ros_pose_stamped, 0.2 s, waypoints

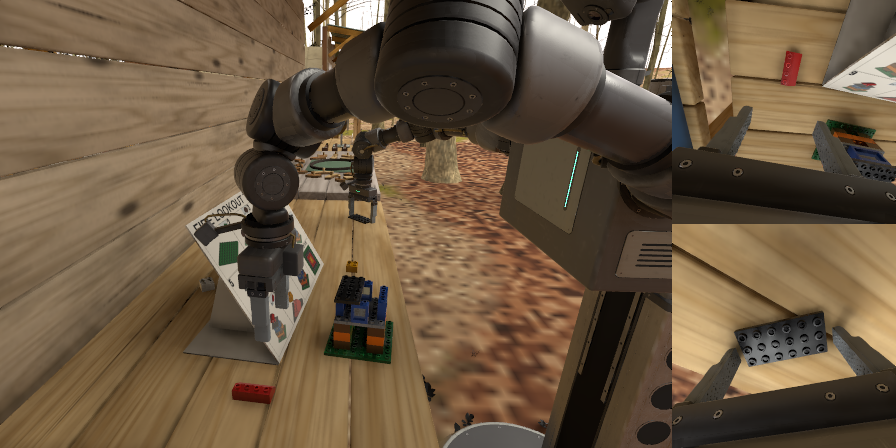R 433 -716 773, 0 0 -100, 68 -74 0, 110. L 597 201 923, 0 0 -100, -14 -99 0, 73. Base. Camera 490 664 1237, 3 -94 -34, -100 -4 1
right_pose: {position: {x: 0.4331, y: -0.7165, z: 0.7733}, orientation: {x: 0.932, y: 0.363, z: -0.002, w: 0.002}}
right_gripper: {position: 0.1098}
left_pose: {position: {x: 0.5970, y: 0.2013, z: 0.9227}, orientation: {x: -0.997, y: 0.071, z: -0.001, w: 0.001}}
left_gripper: {position: 0.0730}
base: {forward: 0.0000, left: 0.0000, turn_left: 0.000}

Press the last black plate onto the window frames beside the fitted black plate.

right_pose: {position: {x: 0.4331, y: -0.7166, z: 0.7734}, orientation: {x: 0.931, y: 0.364, z: -0.002, w: 0.001}}
right_gripper: {position: 0.0552}
left_pose: {position: {x: 0.5971, y: 0.2014, z: 0.9225}, orientation: {x: -0.998, y: 0.063, z: -0.001, w: -0.001}}
base: {forward: -0.0003, left: 0.0000, turn_left: -0.001}
